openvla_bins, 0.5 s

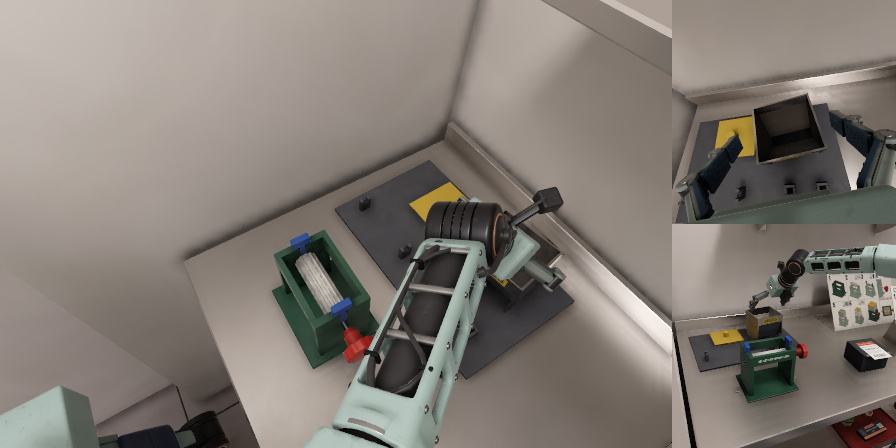R 284 30 663, 54 7 84, 62 64 -45, 138. Base. Camera 723, -3 -56 -83

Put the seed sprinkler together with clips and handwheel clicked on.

131 130 137 128 128 127 254 128 128 128
